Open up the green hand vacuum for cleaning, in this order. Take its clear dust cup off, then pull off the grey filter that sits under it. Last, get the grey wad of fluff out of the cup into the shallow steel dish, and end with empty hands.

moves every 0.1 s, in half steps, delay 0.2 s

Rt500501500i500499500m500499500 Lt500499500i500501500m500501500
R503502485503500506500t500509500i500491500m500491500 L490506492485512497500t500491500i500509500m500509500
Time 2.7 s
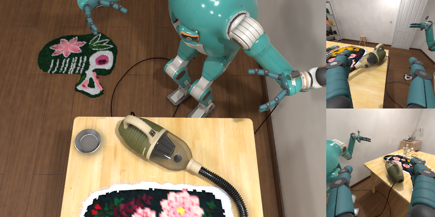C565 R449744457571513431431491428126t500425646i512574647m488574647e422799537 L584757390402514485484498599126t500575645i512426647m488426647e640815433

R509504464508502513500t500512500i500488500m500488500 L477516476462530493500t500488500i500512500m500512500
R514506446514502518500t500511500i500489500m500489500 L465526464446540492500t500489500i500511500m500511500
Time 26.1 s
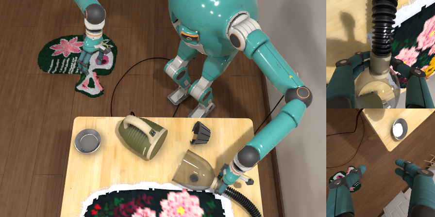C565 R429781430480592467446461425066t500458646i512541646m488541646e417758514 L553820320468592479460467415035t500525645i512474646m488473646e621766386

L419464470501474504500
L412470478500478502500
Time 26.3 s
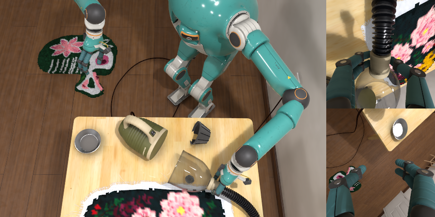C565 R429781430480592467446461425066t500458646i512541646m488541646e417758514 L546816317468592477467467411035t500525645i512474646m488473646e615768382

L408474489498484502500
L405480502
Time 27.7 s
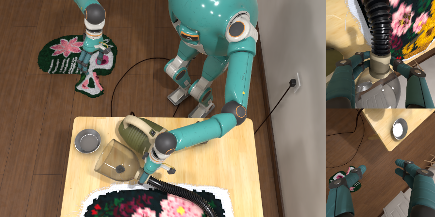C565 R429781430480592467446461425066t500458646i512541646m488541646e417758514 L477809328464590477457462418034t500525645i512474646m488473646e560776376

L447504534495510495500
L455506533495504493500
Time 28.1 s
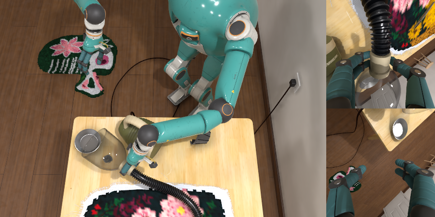C565 R429781430480592467446461425066t500458646i512541646m488541646e417758514 L464810336465591477447460425034t500525645i512474646m488473646e550775379

hold
hold
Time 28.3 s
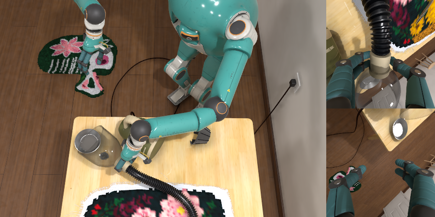C565 R429781430480592467446461425066t500458646i512541646m488541646e417758514 L460811339467591475447460426034t500525645i512474646m488473646e547775380

hold
hold
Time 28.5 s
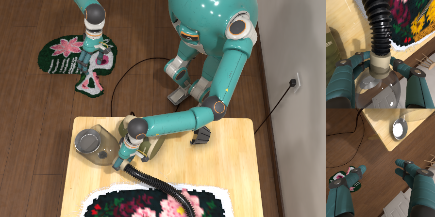C565 R429781430480592467446461425066t500458646i512541646m488541646e417758514 L460811339467591475446460426034t500525645i512474646m488473646e547775380

hold
L500500498
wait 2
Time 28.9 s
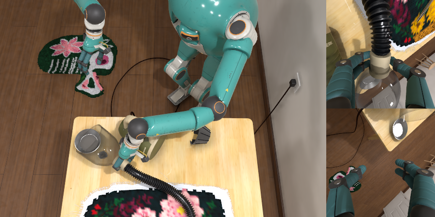C565 R429781430480592467446461425066t500458646i512541646m488541646e417758514 L460811339467591475446460426034t500525645i512474646m488473646e547775380

hold
L495492505491500498500
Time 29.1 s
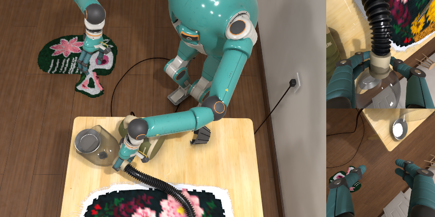C565 R429781430480592467446461425066t500458646i512541646m488541646e417758514 L460811339467591475446460426034t500525645i512474646m488473646e547775380

L489486508480502494500
L486484511478502490500
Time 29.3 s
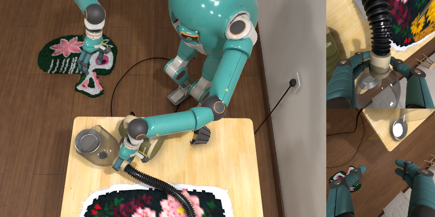C565 R429781430480592467446461425066t500458646i512541646m488541646e417758514 L460811339468591474446460426034t500525645i512474646m488473646e547775380

L486484513477502488500
L486482513477502488500
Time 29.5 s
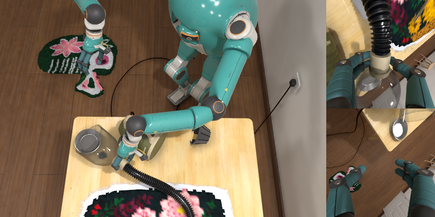C565 R429781430480592467446461425066t500458646i512541646m488541646e417758514 L459809339470590467444456430034t500525645i512474646m488473646e545774381

L486480513479500488500
L484480511481500487500
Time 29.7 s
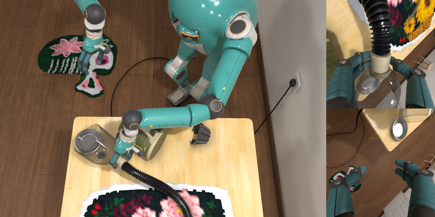C565 R429781430480592467446461425066t500458646i512541646m488541646e417758514 L457808341474588459442452434034t500525645i512474646m488473646e543773381

L484480513483500487500
L486482511485500486500
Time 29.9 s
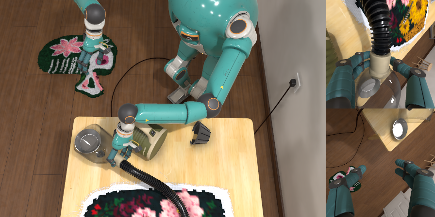C565 R429781430480592467446461425066t500458646i512541646m488541646e417758514 L456806342479586453440450437034t500525644i512474646m488473646e540772383

L488484510489500486500
L488486510492500487500
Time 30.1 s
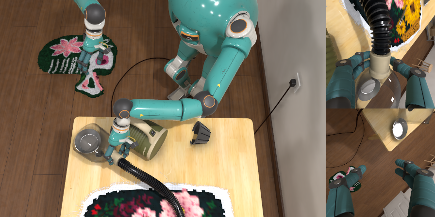C565 R429781430480592467446461425066t500458646i512541646m488541646e417758514 L454804343483583448437450440035t500525644i512474646m488473646e536770384

L488484510492500489500
L488484510490500490500
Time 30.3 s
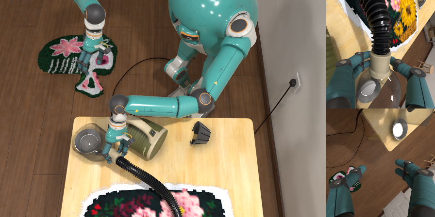C565 R429781430480592467446461425066t500458646i512541646m488541646e417758514 L453802344487582445435451442035t500525644i512474646m488473646e533768386

L490486510490500488500
L488486510492500487500
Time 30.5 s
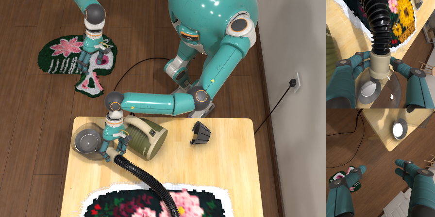C565 R429781430480592467446461425066t500458646i512541646m488541646e417758514 L452801345490581442433452444035t500525644i512474646m488473646e530767388

L488486510492498489500t500473489m500525491
L488486510492498489500
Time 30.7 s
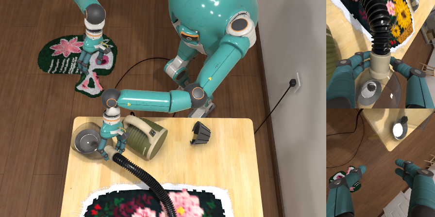C565 R429781430480592467446461425066t500458646i512541646m488541646e417758514 L451800346494579439431453446035t500525644i512474646m488473646e527765390

L489486508492500489500
L493488505495500493500
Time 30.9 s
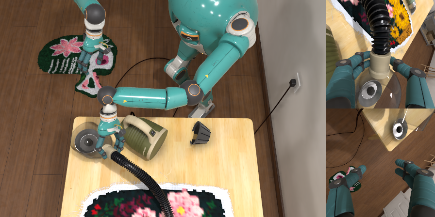C565 R429781430480592467446461425066t500458646i512541646m488541646e417758514 L449798347498577437429454446035t500525645i512474646m488473646e524764393

hold
hold
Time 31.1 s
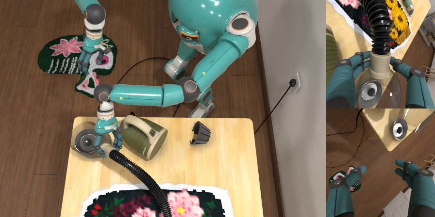C565 R429781430480592467446461425066t500458646i512541646m488541646e417758514 L448797347501576435427455448035t500525645i512474646m488473646e521763395

hold
L532502484508492511500
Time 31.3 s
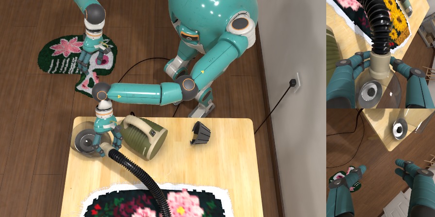C565 R429781430480592467446461425066t500458646i512541646m488541646e417758514 L448797347501576434427456447035t500525645i512474646m488473646e521763395

L565504465516484521500
L583508454519480525500
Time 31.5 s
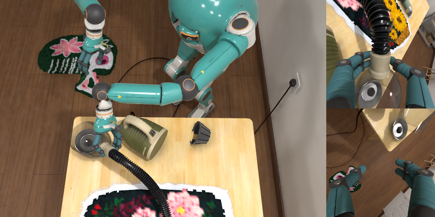C565 R429781430480592467446461425066t500458646i512541646m488541646e417758514 L449797347501576435428455447035t500525645i512474646m488473646e524764393

L579508457521482525500
L576516459521482525500
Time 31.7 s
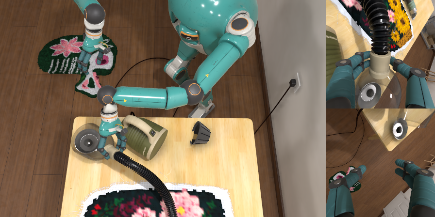C565 R429781430480592467446461425066t500458646i512541646m488541646e417758514 L457798343498580440436453439035t500525645i512474646m488473646e533766386

L573524458521480525500e587520463
L574540460521480525500e586524470
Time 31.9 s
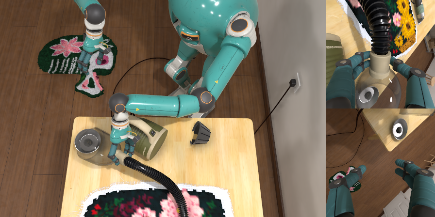C565 R429781430480592467446461425066t500458646i512541646m488541646e417758514 L465799338494584446445453431035t500525645i512474646m488473646e543768381

L574550460521480525500
L570556462519482525500
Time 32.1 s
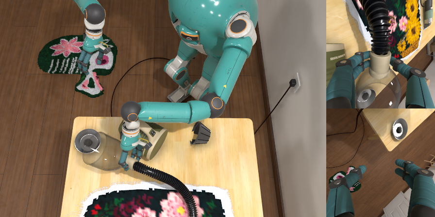C565 R429781430480592467446461425066t500458646i512541646m488541646e417758514 L473802334490587452455454424034t500525645i512474646m488473646e552771378

L568558463519482525500
L563556466516484521500
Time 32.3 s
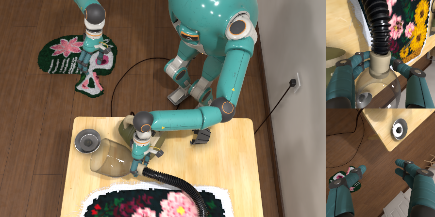C565 R429781430480592467446461425066t500458646i512541646m488541646e417758514 L481808330486590458465456417034t500525645i512474646m488473646e561775376

L557552469515486517500
L543542478510492512500
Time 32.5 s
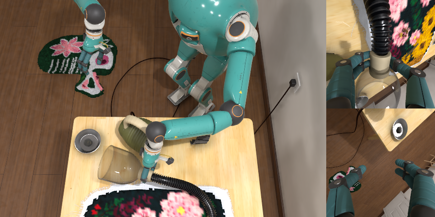C565 R429781430480592467446461425066t500458646i512541646m488541646e417758514 L488815326480591463475459412034t500525645i512474646m488473646e569778375

L528536485505494507500t500479493i500518494m500519494
L519532490503498504500t500493498i500506498m500507498
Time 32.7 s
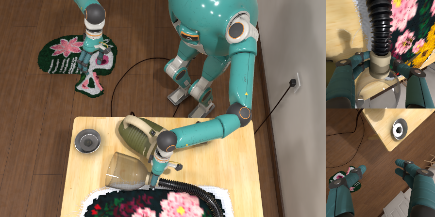C565 R429781430480592467446461425066t500458646i512541646m488541646e417758514 L493820323477592467481463409034t500525645i512474646m488473646e574781375

L513524492t500501500i500499500m500499500
L509514494t500502500i500498500m500498500
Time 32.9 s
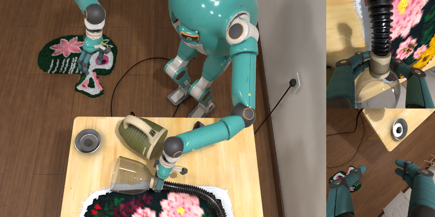C565 R429781430480592467446461425066t500458646i512541646m488541646e417758514 L495824322475591468483464408035t500525645i512474646m488473646e576782376

Lt500503500i500497500m500497500
Lt500504500i500497500m500496500
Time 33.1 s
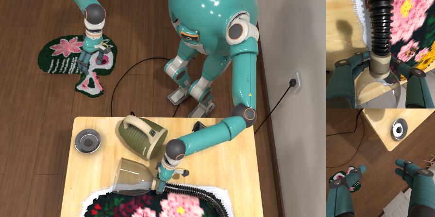C565 R429781430480592467446461425066t500458646i512541646m488541646e417758514 L497826321475591468483464408038t500527645i512472646m488472646e576783376

Lt500510500i500491500m500491500
Lt500509500
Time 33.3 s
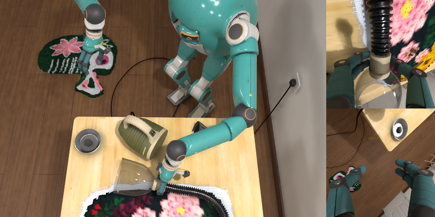C565 R429781430480592467446461425066t500458646i512541646m488541646e417758514 L497826321475591468483464408041t500528645i512471646m488470647e577783376

hold
Lt500504500
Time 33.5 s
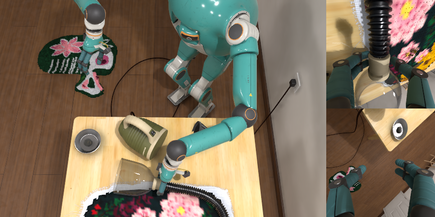C565 R429781430480592467446461425066t500458646i512541646m488541646e417758514 L497826321475591468483464408050t500534645i512467646m488466647e577783376

L503490504t500507500i500494500m500494500
L508464513t500511500i500489500m500489500
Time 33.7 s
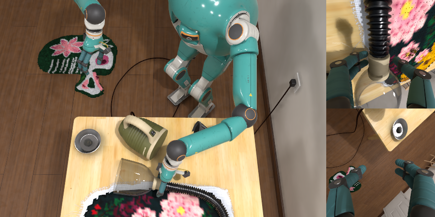C565 R429781430480592467446461425066t500458646i512541646m488541646e417758514 L497826321475591468483464408058t500537645i512463646m488463646e577783376

L516442519
L520432521m500494500
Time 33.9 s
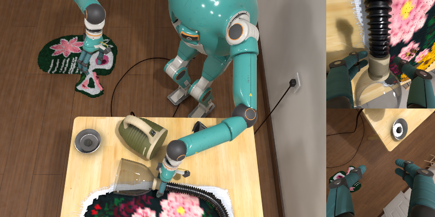C565 R429781430480592467446461425066t500458646i512541646m488541646e417758514 L498825321475591468483464408064t500541645i512461646m488460647e578782376

L523430516
L530426509
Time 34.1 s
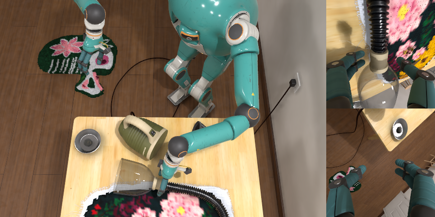C565 R429781430480592467446461425066t500458646i512541646m488541646e417758514 L499818324475591468483463408077t500548645i512454646m488453647e581779375

L536422505t500501501
L537418503
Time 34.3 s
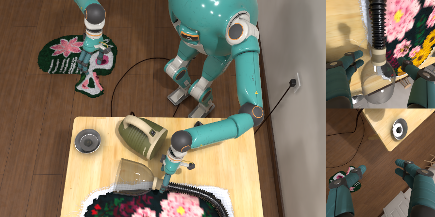C565 R429781430480592467446461425066t500458646i512541646m488541646e417758514 L502810325475591468483463409079t500548645i512452646m488452647e584775374

L539416501
L540418498
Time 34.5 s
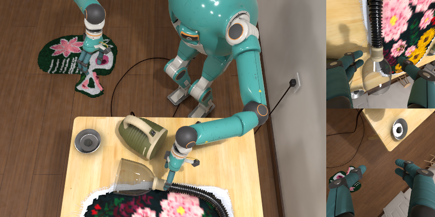C565 R429781430480592467446461425066t500458646i512541646m488541646e417758514 L506802326475591468483463409080t500549645i512452646m488452647e586771374

L535430500
L518462501
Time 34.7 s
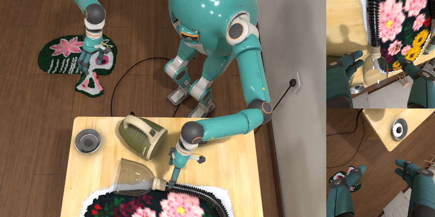C565 R429781430480592467446461425066t500458646i512541646m488541646e417758514 L511793326475591468483463409080t500550646i512452646m488452647e589766374

hold
hold
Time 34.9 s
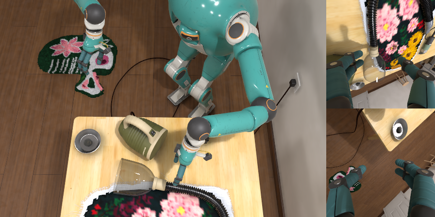C565 R429781430480592467446461425066t500458646i512541646m488541646e417758514 L514786326475591468483463409080t500550646i512452646m488452647e590764374

hold
L500500500
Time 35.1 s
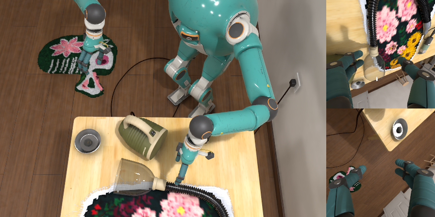C565 R429781430480592467446461425066t500458646i512541646m488541646e417758514 L514786326475591468483463408080t500550646i512452646m488452647e590764374

hold
hold
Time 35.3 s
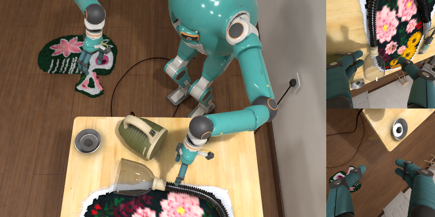C565 R429781430480592467446461425066t500458646i512541646m488541646e417758514 L514786326475591468483463408080t500550646i512452646m488452647e590764374

hold
hold
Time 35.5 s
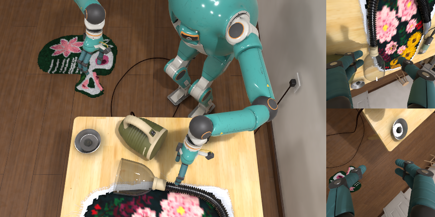C565 R429781430480592467446461425066t500458646i512541646m488541646e417758514 L514786326475591468483463408080t500550646i512452646m488452647e590764374

hold
hold
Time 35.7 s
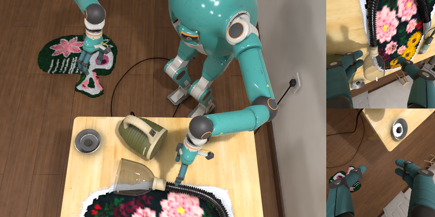C565 R429781430480592467446461425066t500458646i512541646m488541646e417758514 L514786326475591468483463408080t500550646i512452646m488452647e590764374

hold
hold
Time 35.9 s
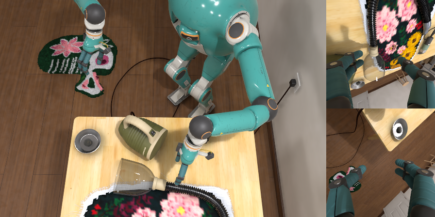C565 R429781430480592467446461425066t500458646i512541646m488541646e417758514 L514786326475591468483463408080t500550646i512452646m488452647e590764374

done
